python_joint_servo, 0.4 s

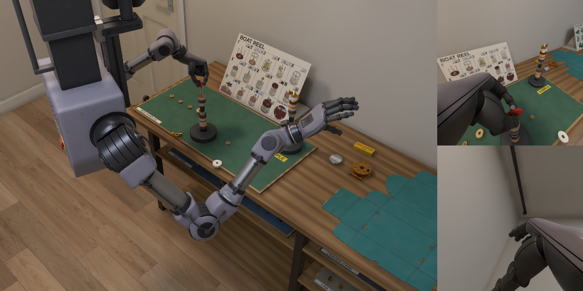R joints 26 14 111 138 30 -136, 684 -318 495, 92 -36 -18, 16 -9 98, 96, tips 15 -12 123, 26 105 124, 5 106 125, -16 106 122, -40 102 103. L joints 12 44 118 57 -80 42, 508 338 283, -3 -50 -87, -99 -11 10, 5, tips 14 -30 124, 21 -55 124, 5 -45 64, -12 -42 57, -28 -40 52. Torso joints 491. Base. Camera -134 -1170 1369, 32 68 -66, 90 -44 -1
right.servo_j([0.451, 0.250, 1.929, 2.407, 0.527, -2.369])
right.gripper.move(0.096)
right.move_thumb(0.015, -0.012, 0.123)
right.move_index(0.026, 0.105, 0.124)
right.move_middle(0.005, 0.106, 0.125)
right.move_ring(-0.016, 0.106, 0.122)
right.move_little(-0.040, 0.102, 0.103)
left.servo_j([0.204, 0.772, 2.067, 1.004, -1.395, 0.726])
left.gripper.move(0.005)
left.move_thumb(0.014, -0.030, 0.124)
left.move_index(0.021, -0.055, 0.124)
left.move_middle(0.005, -0.045, 0.064)
left.move_ring(-0.012, -0.042, 0.057)
left.move_little(-0.028, -0.040, 0.052)
torso.move(0.491)
base.move(0.000, 0.000, 0.000)

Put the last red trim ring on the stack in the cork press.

right.servo_j([0.452, 0.249, 1.927, 2.406, 0.526, -2.369])
left.servo_j([0.225, 0.791, 2.078, 1.023, -1.411, 0.746])
left.gripper.move(0.000)
left.move_thumb(0.016, -0.038, 0.122)
left.move_index(0.021, -0.052, 0.123)
left.move_ring(-0.012, -0.043, 0.057)
